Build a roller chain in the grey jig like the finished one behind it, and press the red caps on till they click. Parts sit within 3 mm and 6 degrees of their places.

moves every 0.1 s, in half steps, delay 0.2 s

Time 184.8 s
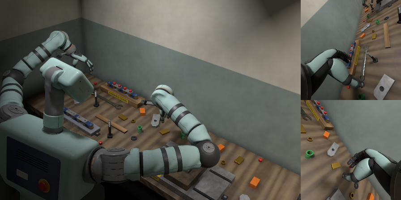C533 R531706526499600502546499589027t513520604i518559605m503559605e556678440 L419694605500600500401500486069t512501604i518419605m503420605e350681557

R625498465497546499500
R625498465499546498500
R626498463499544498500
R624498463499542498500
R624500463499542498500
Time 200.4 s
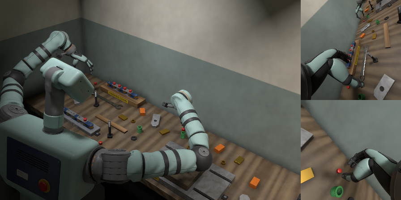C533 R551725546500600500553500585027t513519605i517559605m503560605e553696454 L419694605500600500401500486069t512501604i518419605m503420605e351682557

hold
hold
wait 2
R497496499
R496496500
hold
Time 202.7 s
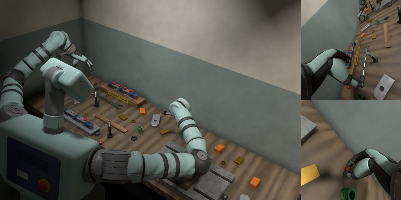C533 R549733547500600500553500585011t513528605i517552605m503551605e552700454 L419694605500600500401500486069t512501604i518419605m503420605e351682557

Rt500504499i500498499m500499499
Rt500508497i500495498m501499498
Ri500495499m501500499
Rt500506498i500496499
Rm500498499
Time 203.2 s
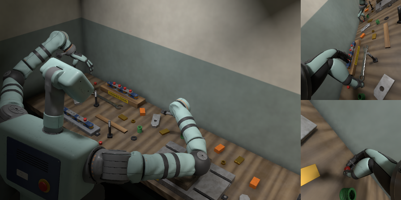C533 R549733547500600500553500585008t513529605i518551605m503549605e552700454 L419694605500600500401500486069t512501604i518419605m503420605e351682557

Rm500497499
hold
hold
R497470499t501506499
R493442499
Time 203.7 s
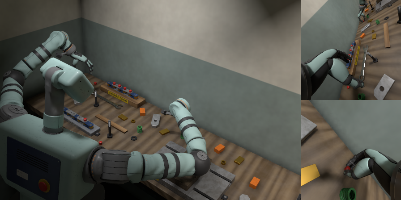C533 R549733547500600500553500585008t513529604i518551605m503549605e552700454 L419694605500600500401500486069t512501604i518419605m503420605e351682557

R475420498500496500500
R453410497500494500500t501507498
R420428499500492500500
R394458500500490500500i500495499
R382480501498490501500t501507498
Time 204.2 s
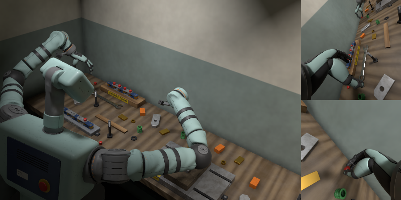C533 R542716548500600500550499587008t513529605i518551605m503549605e551691459 L419694605500600500401500486069t512501604i518419605m503420605e351682557

R379492500499488503500
R378496498501488502500i499495498
R378496498500488500500
R379496500500486500500
R379498500499486503500e451500566
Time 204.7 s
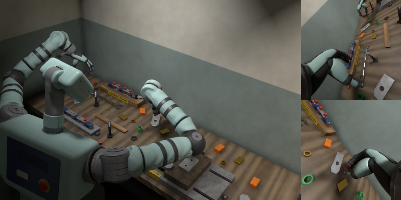C533 R512713548500600500542500591008t513529605i518551606m503549606e547688469 L419694605500600500401500486069t512501604i518419605m503420605e351682557

R379498500499488503500e444498565
R378496498501486502500e439492563
R378496498501486502500e433492561
R380498497500488500500e426492560
R381496499500488500500e420490556
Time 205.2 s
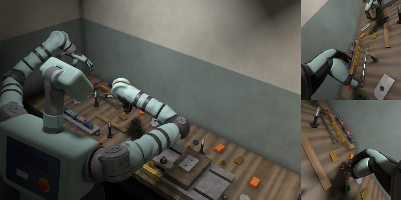C533 R478712549500600500530500596008t513529605i518551605m503549606e533685487 L419694605500600500401500486069t512501604i518419605m503420605e351682557

R381496499501488502500e415492550
R380498497501488502500e412496542
R382500496501490502500e407498538
R392508499501492502500e412506529
R407520498501494502500e421516520
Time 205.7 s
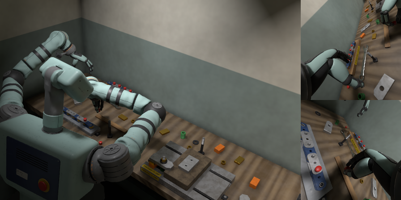C533 R441713550501600500518500598008t513529605i518551605m503549606e504680505 L419694605500600500401500486069t512501604i518419605m503420605e351682557

R442526498501496502500
R479530497
R497518497
hold
hold
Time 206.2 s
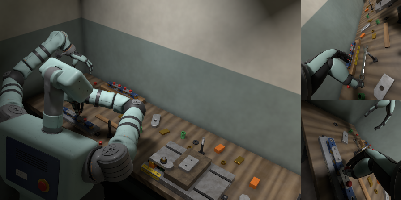C533 R423720550501600499514500599008t513529605i518551605m503549606e492684508 L419694605500600500401500486069t512501604i518419605m503420605e351682557

hold
hold
hold
R505498498
hold
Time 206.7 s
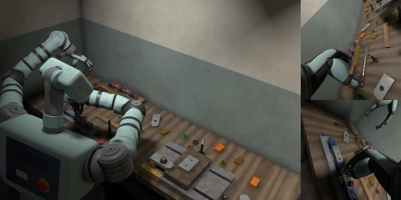C533 R423720550500600500514500599008t513529605i518551605m503549606e492684508 L419694605500600500401500486069t512501604i518419605m503420605e351682557

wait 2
R501498497
R501502497
R501502497
R501502497
R501502497
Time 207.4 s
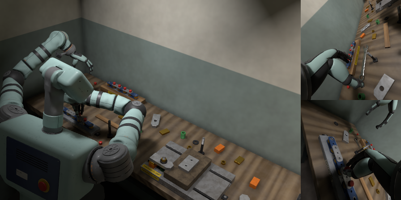C533 R424721550500600500514500599008t513529605i518551605m503549606e492685508 L419694605500600500401500486069t512501604i518419605m503420605e351682557

R501504497
hold
hold
hold
Rt500503499i500497499m500499499
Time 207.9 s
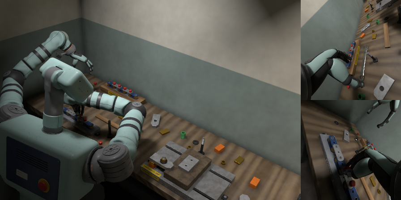C533 R424722551500600500514500599008t513529605i518551605m503549605e492686508 L419694605500600500401500486069t512501604i518419605m503420605e351682557

Rt500499500i500499500m500499500
Ri500501500m500501500
Rt500499500i500502500m500502500
Rt500498500i500503500m500503500
Rt500497500i500503500m500504500
Rt500495500i500505500m500506500
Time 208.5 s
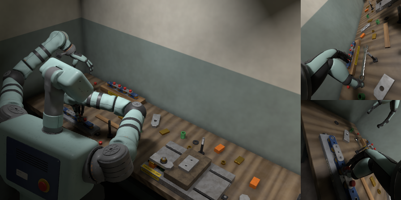C533 R424722551500600500514500599011t513527605i518553605m503550605e492686508 L419694605500600500401500486069t512501604i518419605m503420605e351682557

Ri500503500
hold
hold
hold
hold
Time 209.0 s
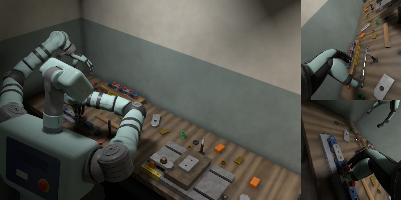C533 R424722551500600500514500599022t513522605i518557605m503557605e492686508 L419694605500600500401500486069t512501604i518419605m503420605e351682557

R504492498
R506486499
R507480501
R505480506
R503484512
R503490516
R503498516
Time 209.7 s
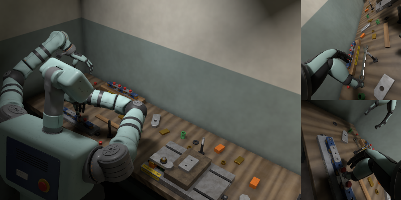C533 R425719552500600500514500599022t513522605i518557605m503557605e493684508 L419694605500600500401500486069t512501604i518419605m503420605e351682557

R501502508
R503502501
R502504499
R502506499
R499508498
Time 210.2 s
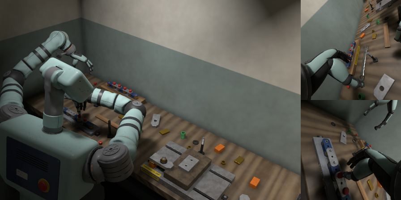C533 R425719556500600500514500599022t513522605i518557605m503557605e492685508 L419694605500600500401500486069t512501604i518419605m503420605e351682557

R500514500
R500518500
R503520501
R503518501t501500500
R502518499502500499500
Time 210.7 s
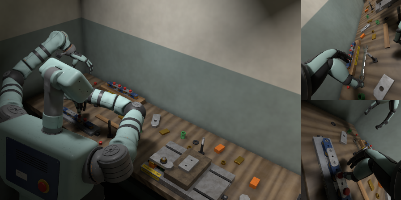C533 R425720556500600499514501599022t512522604i518557605m503557605e492686508 L419694604500600500401500486069t512501604i518419605m503420605e351682557

hold
Rt501501500
R502504499 L502498514500494500500t500493500i500505500m500505500
R502480499502498499500 L506502541500482500500t500487500i500511500m500511500
R504444498504492498500 L511504568500468500500t500487500i500511500m500512500
R508406494504484498500e510462498 L514504584500452500500t500488500i500511500m500512500
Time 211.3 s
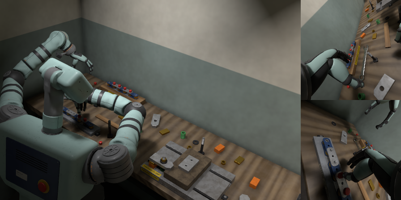C533 R425720556500600499513501599022t513522604i518557605m503557605e493685508 L419694607500600500402500482064t512499604i518422606m503422605e354682558

R520390486503476501500 L514504588503440501500t500489500i500511500m500512500
R537392481501468502500 L513506586503436501500t500499500i500501500m500501500
R565418473500464500500 L513512582503434501500t501494499i500504499m500501499
R593458467500464500500 L514522579503434501500t500499500i500504500m500504500
R608486462498464501500e599550462 L510540566503434501500t500497500m500505500
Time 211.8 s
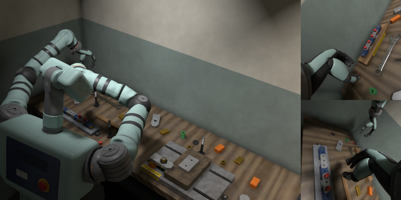C533 R432695554500600501491499600022t513522604i518557605m503557605e503675505 L423697632501600498422499437036t512485604i518435606m503436606e370678561

R613496459497464499500e595560453 L508564547503434501500t500498500i500504500m500505500
R607500460499468498500e584552449 L502582530503438501500t500496500m501500500
R593502462499474498500e572544450 L500592515503444501500t500499500m500501500
R574504471497482499500 L500584504503458501500t500499500i500502500m500501500
R553508480497490499500 L499562498503476501500t500495499i500505499m500503499
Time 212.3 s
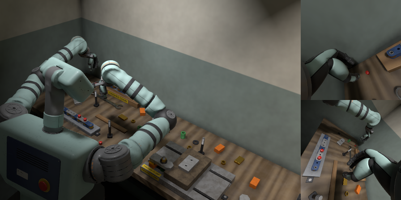C533 R458692544500600501462499592022t513522604i518557605m503557605e524685494 L425712646500600499467499406028t513481604i518441605m503440605e381680561

R529508487 L498536496503490501500t500501500i499500500m500501500
R512504492500498500500 Lt500501500i500498500
L499498494500500500500m500499501
R499498498 Lm500499500
hold
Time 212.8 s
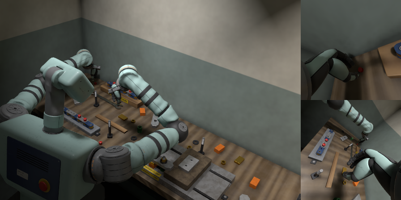C533 R471694540500600501453499588022t513522604i518557605m503557605e534691486 L425727647500600500488500401025t513480604i518442605m503442605e382687561

hold
hold
R498498496 L497496493
hold
hold
L499496494
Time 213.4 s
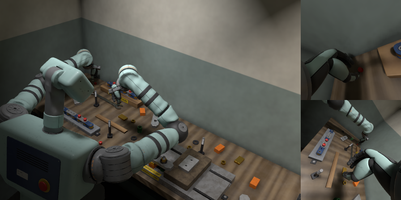C533 R470694540500600501453499588022t513522604i518557605m503557605e533691487 L425727647500600500488500401027t513480604i518441605m503441605e381687561

hold
L500498496
L505512498
L510524498t500498500i500502500m500503500
L507528497i500501500m500501500
L503524497t500494499i500503499m500502499
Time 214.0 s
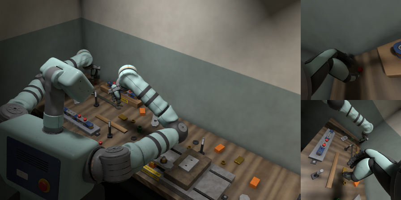C533 R470694540500600501453499588022t513522604i518557605m503557605e533691487 L425728647500600500488500401027t513480604i518440605m503441605e383688561

L498512496t500501500i500499500m501500500
R499496498 L499500494t500497500i500502500m500502500
Lt500501501i500500501m500501501
Lt500499500m499500500
Lt500495499i500503499m500502499
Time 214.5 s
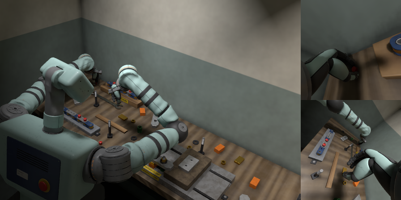C533 R470694540500600501453499588022t513522604i518557605m503557605e533691487 L427734648500600500488500401023t513478604i518442605m504443605e385690560

Lt500496500i500505500m500505500
Li500505500m500504500
Lt500498501m500504501
Lt500497500i500505500m500505500
Lt500496500i500505500m500505500
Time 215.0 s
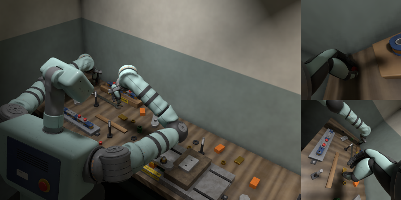C533 R470694540500600501453499588022t513522604i518557605m503557605e533691487 L427734648500600500488500401013t513473604i518447605m503448605e385690560

Lt500496500i500505500m500505500
Lt500499500i500501500m500501500
Lt500494498i500503498m500501499
Lt500493497
Lt500491498i499505499m500504499
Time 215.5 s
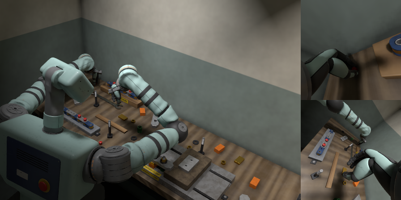C533 R470694540500600501453499588022t513522604i518557605m503557605e533691487 L427733648500600500488500401010t513473605i518450606m503451606e385690560

hold
Lt501493499i499506499
Lt501493498
L499494494
L499472494500502500500
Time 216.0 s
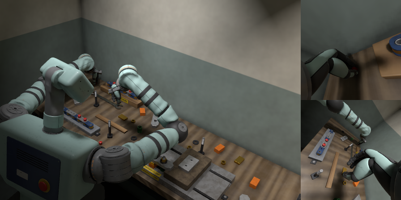C533 R470694540500600501453499588022t513522604i518557605m503557605e533691487 L427733648500600500488500401008t513472605i518451606m503452606e385690560

L498444490500506500500
L493418470499518498500
L489406446499532498500e422472502
L480428417500542500500
L475458391500550500500
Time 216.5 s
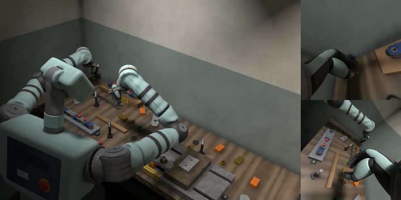C533 R470694540500600501453499588022t513522604i518557605m503557605e533691487 L426718642500600500474500403008t513472605i518451606m503452606e374685561

L473480378498556501500
L473492374497560499500
R501498497 L476496375497562499500
L475498377496562500500
L474498376496562500500
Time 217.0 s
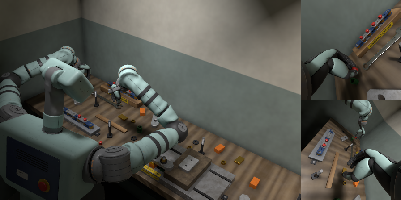C533 R470694540500600500453499588022t513522604i518557605m503557605e533691487 L418712610500600502429501430008t513472605i518451606m503452606e342685553

L474498376497562499500
L476498375498558501500
L476500375496552502500
L477510385496544500500
L480520402497534499500
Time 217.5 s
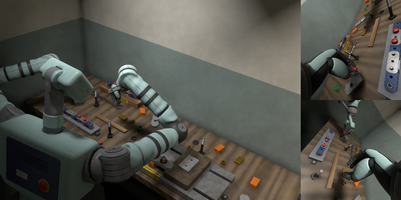C533 R470694540500600500453499588022t513522604i518557605m503557605e533691487 L411713577500600501403500478008t513472605i518451606m503452606e323679540

L486530436497522499500
L496532471497512499500
L498520490
L498506496498500501500
Lt499493498m501503498
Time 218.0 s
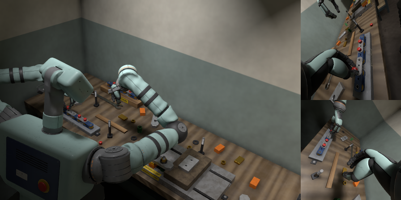C533 R470694540500600500453500588022t513522604i518557605m503557605e533691487 L408720562501600500400501496008t513472605i518451606m503452606e318675533

hold
hold
L501496497
L502498499
L504502500
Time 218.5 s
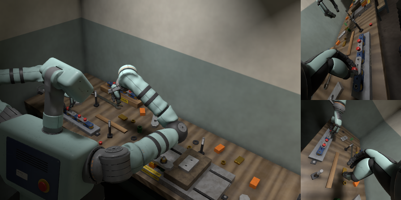C533 R470694540500600501453499588022t513522604i518557605m503557605e533691487 L408720562500600500400500496008t512472605i518451606m504451606e318675533

L504504500501500502500
L502502499
L499500498
L498502496
L500502496
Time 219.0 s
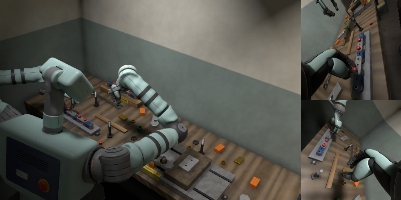C533 R470694540500600500453500588022t513522604i518557605m503557605e533691487 L408721563500600500400500496008t512472605i518451606m504451606e318677534

L501500497
hold
Lt501492498
hold
hold
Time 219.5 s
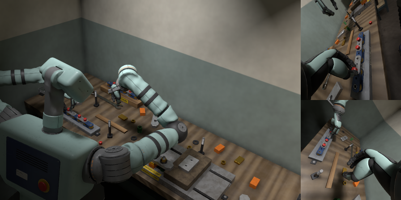C533 R470694540500600500453500588022t513522604i518557605m503557605e533691487 L408722563499600500400499496008t512472605i518451606m504451606e318677534

hold
L502498499
hold
hold
hold
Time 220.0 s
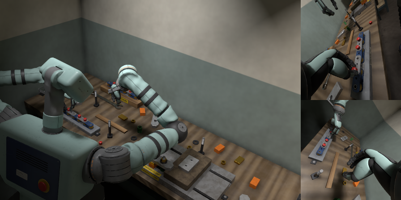C533 R470694540500600501453500588022t513522604i518557605m503557605e533691487 L408722563499600500400499496008t512472605i518451606m504451605e319678535

Lt501496499i500502499m500502499
Lt499500500i500501500m500501500
Lt500501500i500499500m500499500
Lt500502500i500498500m500498500
Lt500502500i500497500m500497500
Lt500503500i500497500m500497500
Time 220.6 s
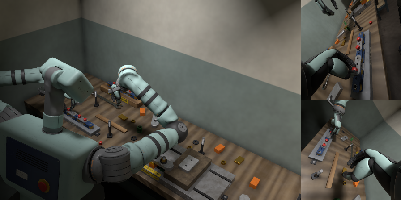C533 R470694540500600500453500588022t513522604i518557605m503557605e533691487 L408722563499600500400499496011t512474605i518450606m503451606e319678535

Lt500505500i500493500m500493500
Lt500503500i500495500
Lm500496500
hold
hold
